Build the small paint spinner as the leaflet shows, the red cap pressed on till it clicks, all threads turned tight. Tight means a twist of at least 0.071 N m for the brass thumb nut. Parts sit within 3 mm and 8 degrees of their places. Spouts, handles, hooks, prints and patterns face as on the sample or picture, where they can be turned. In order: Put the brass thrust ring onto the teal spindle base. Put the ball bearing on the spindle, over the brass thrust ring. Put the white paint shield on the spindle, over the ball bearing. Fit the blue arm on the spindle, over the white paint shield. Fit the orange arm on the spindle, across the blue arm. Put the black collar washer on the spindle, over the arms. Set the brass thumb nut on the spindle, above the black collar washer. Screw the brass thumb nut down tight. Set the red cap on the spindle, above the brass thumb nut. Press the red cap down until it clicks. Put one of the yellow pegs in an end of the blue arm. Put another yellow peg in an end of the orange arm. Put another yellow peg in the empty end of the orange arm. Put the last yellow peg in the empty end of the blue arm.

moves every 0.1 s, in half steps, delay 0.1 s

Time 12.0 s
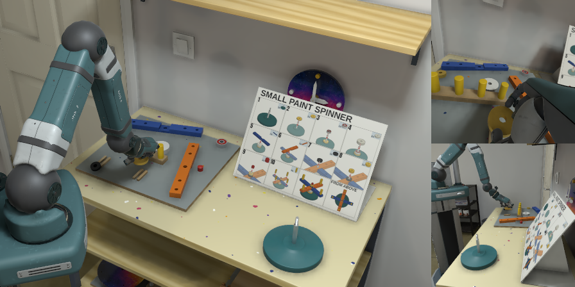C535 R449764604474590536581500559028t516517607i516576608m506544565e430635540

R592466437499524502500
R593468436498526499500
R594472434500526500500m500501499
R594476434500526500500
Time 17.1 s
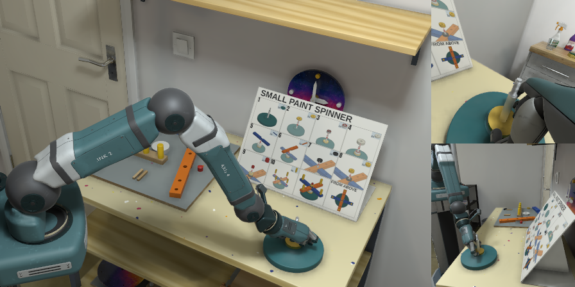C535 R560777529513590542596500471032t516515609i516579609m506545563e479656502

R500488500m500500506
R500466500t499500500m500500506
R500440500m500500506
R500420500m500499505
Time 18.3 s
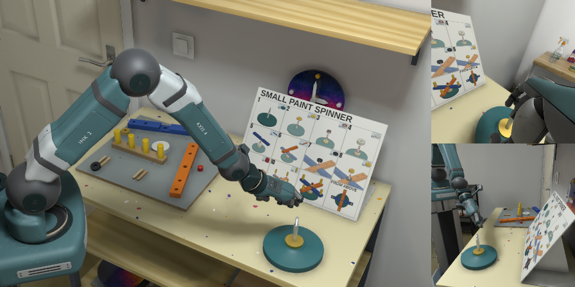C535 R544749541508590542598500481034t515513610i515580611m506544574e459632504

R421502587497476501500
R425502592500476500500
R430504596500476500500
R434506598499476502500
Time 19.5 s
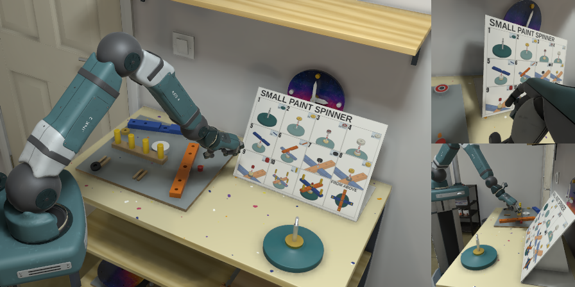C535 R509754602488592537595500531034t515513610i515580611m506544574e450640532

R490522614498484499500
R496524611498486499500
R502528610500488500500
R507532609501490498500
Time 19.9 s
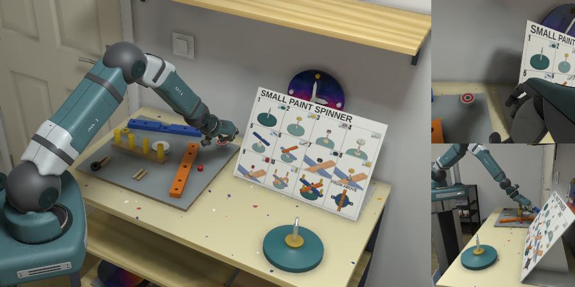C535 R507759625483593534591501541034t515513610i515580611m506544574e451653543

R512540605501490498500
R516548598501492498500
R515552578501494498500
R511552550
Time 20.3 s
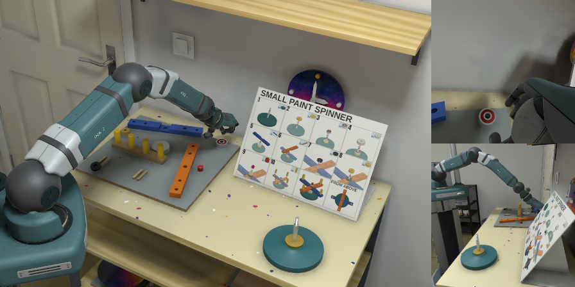C535 R509768646482593532588501547034t515513610i515580611m506544574e453675553

R507538523
R506518506501500498500
R503504499
hold
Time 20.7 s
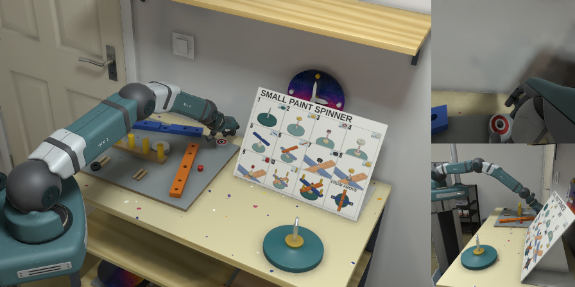C535 R510775651482593532587500549034t515513610i515580611m506544574e453683554

hold
R501512498t500501500i500499500
R501526498t500504500i500496499m500500499
R500536500t500501500i500499500m499500500
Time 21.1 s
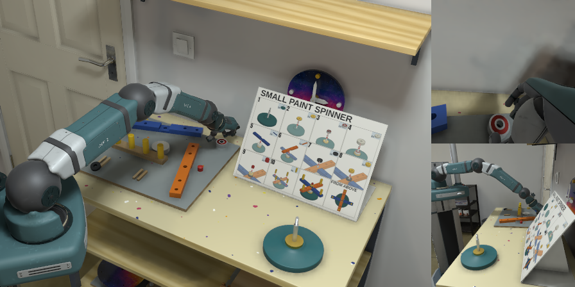C535 R510777651482593532587500549033t515513610i515580611m506544574e453684554

R500534500t500503500i500498500m500500499
R500520500t500504499i500496499m500500497
Rt501505499
Rt500504499m500500497
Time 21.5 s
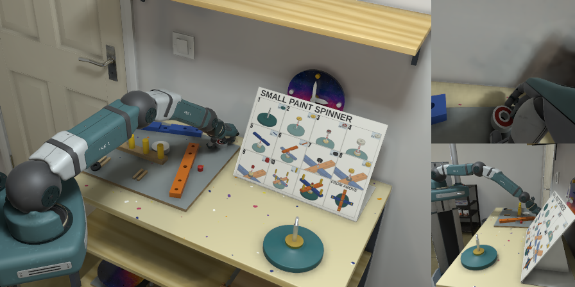C535 R510782651482593532587500549027t515517609i516575610m506544572e454689555

Rt501505497i501496496m500500497
Rt500498497i500503498m500500504
Rt500494500i500498499
Rt500496501i501496500m500500503
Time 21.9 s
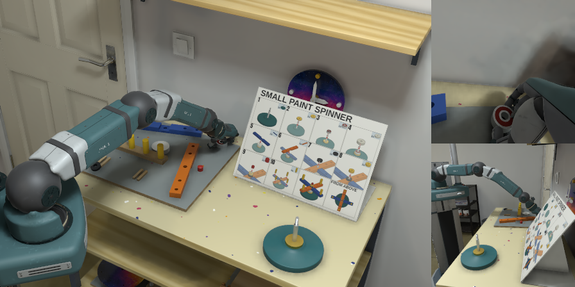C535 R510782651482593532587500549025t516519607i516575607m506543572e454688555

Rt500502500i501492499m500500497
Rt500506498i501493498
Rt501507498i501493499m500500497
Rt501506498i501494499m500500497
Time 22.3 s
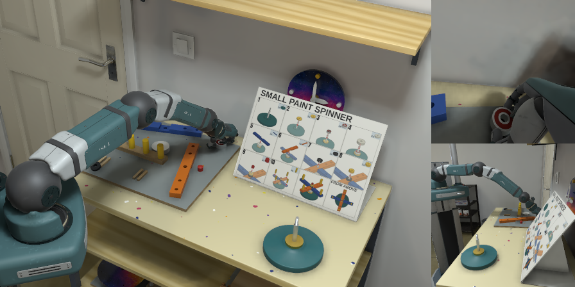C535 R510782651482593532587500549023t516518607i517569607m506543571e454688555

Rm500500497
Ri501493498m500500497
R501494498m500500497
R499478497
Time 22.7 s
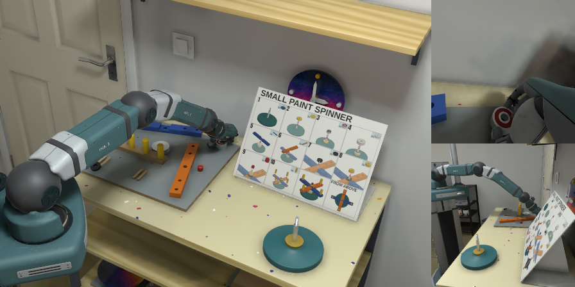C535 R510782651482593533587500549022t517520607i517569608m506544567e454688555

R498458489t499504498m500500497
R492440464500502500500
R489432439500504500500
R485434415499506502500m500501499
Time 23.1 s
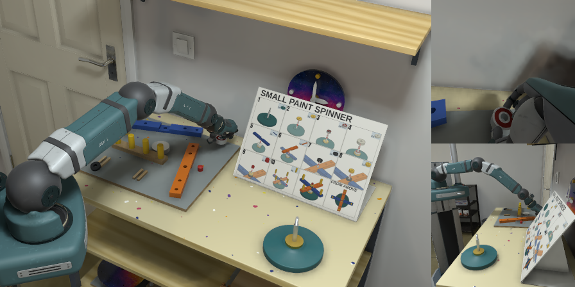C535 R510773646482593533588500548022t517520607i517570608m506544564e453672552

R488444400499508502500
R490454392499510502500
R493462391499510502500
R499468388498510499500
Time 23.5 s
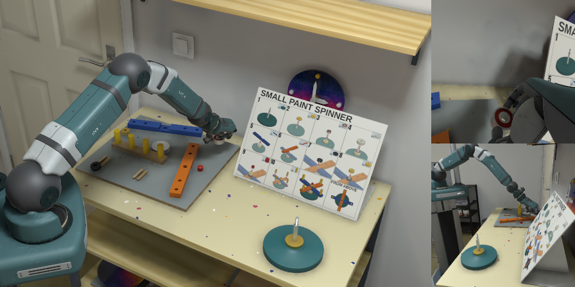C535 R507762626484593534591500542022t517520607i517570608m506544563e451651541

R505470387498512499500
R510472386499514502500
R517476388499516502500
R524480387499518502500
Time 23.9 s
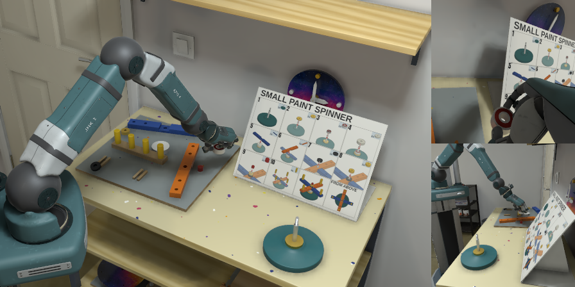C535 R508756603488593536594500533022t517520607i517570608m506544563e450638530

R530480389499520502500
R537482389499520502500
R543484390498520499500
R551486393498522499500
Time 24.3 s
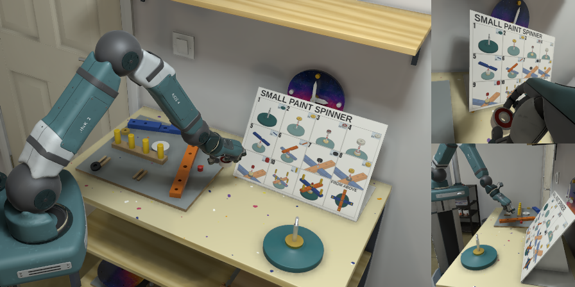C535 R515752580492593537598500520022t517520607i517570608m506544563e451632519

R558488397500522500500
R563490400499524502500
R569492402499524502500
R574492405498522499500i501492496m500501499
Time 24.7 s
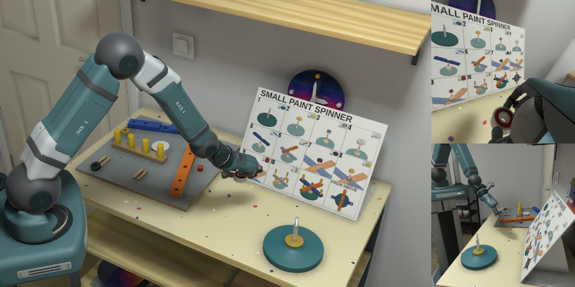C535 R526749560498593538600501503022t517520607i517570608m506544563e454630510

R578494410498522499500
R582498415500520500500t498503499
R586502417500520500500
R588504421498518499500
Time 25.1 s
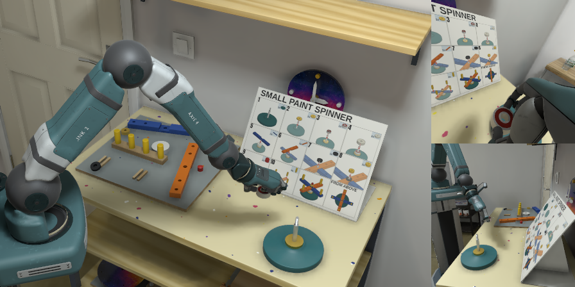C535 R543749542504593537599501488023t516520608i517570608m506545562e461633503

R583508429498516499500
R566514447501512498500
R544516464501508498500
R522510481
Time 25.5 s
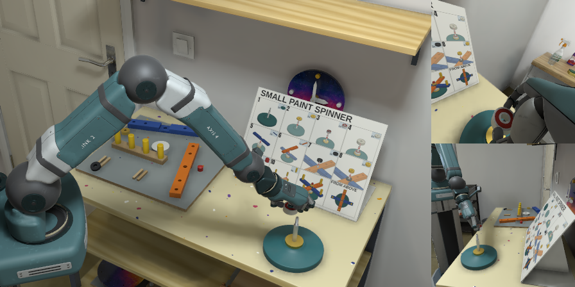C535 R558751530508593537597501478023t515520608i517570608m506545562e468639500

hold
hold
R499498497500500500500
R501500498
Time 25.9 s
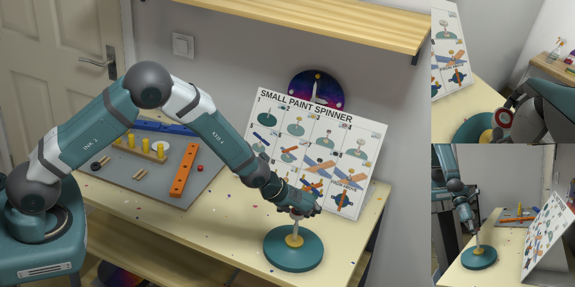C535 R560752529508593536597500477023t515520608i517570608m506545562e468639499

R502500501501502498500
R502500501503502495500
R502500501503504495500
hold
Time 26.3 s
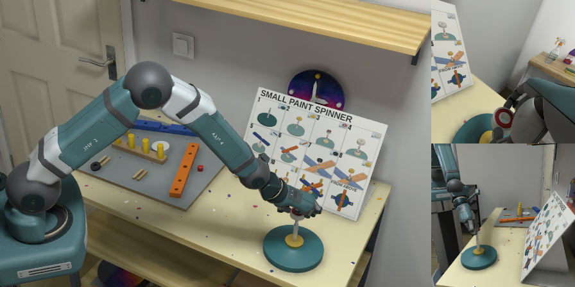C535 R560752529511592538597499476023t515520608i517570608m506545562e469639499

R500502500503502499500
R500508500
R500518500
R500526500
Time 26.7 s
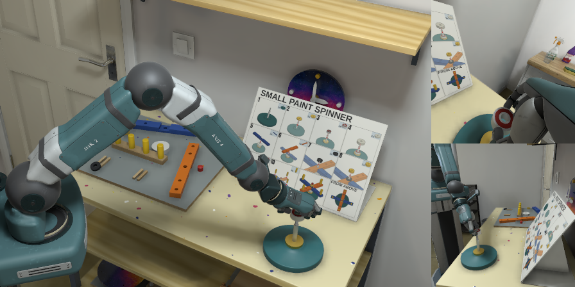C535 R560754529512591539597498475023t515520608i517570608m506545562e470641500

R500532500
R500532500
R500534500
R500536500
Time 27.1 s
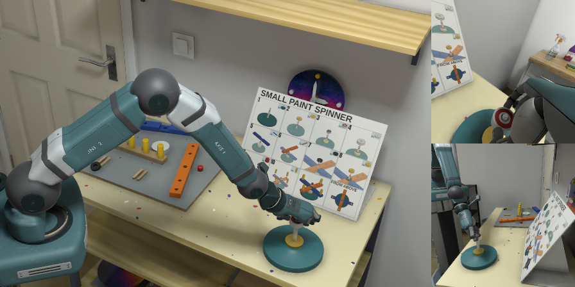C535 R560761529512591539597499475023t515520608i517570608m506545562e473645500

R501540498
R501540498
R500542500
R500542500
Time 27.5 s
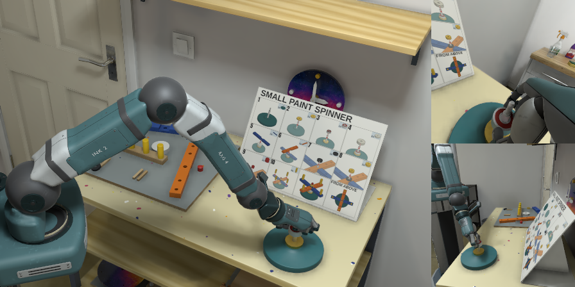C535 R560769529512591539597499475023t515520608i517570608m506545562e477651501

R500536500
R499524497
R499512497t501503499
hold
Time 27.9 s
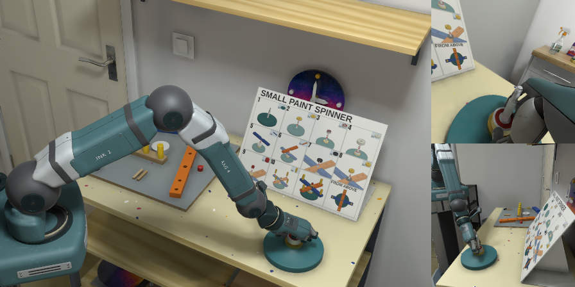C535 R560775529512591539597499475023t515520608i517569608m506545562e479655502

hold
R500500500t499503499
Rt500501500i501497499
Rt500499500i500501500
Rt500497500i500503500
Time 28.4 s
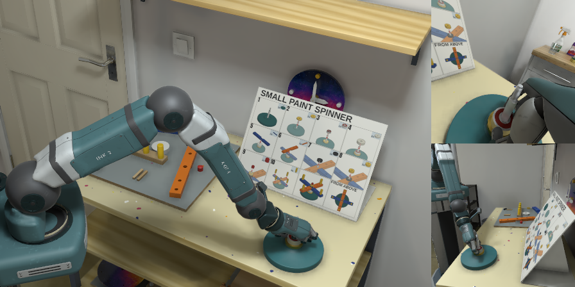C535 R560775529512591539597499475023t516520608i517570608m506545562e479655502

Rt498496500i499504500
hold
Rt500499500i499503500m500499502
Rt501501499m500498506
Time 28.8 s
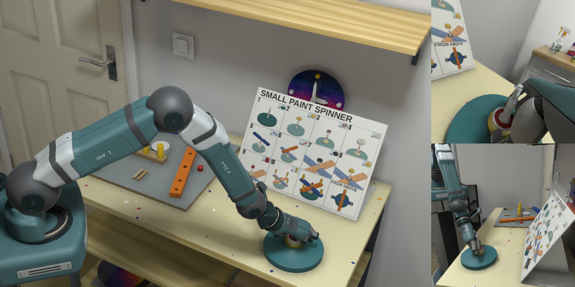C535 R561775529512591539597499475029t515516608i516574608m506545562e479655502

Rt501502499i500502500m500498507
R500488500m500499507
R500470500t500501499m500500506
R500446500
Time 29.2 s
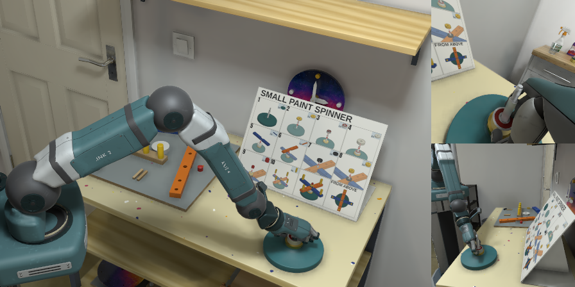C535 R561773529512591539597498475027t516517607i516576608m506543570e478653501

R498424499
R500412500m500500501
R500408500m500500501
R500424500
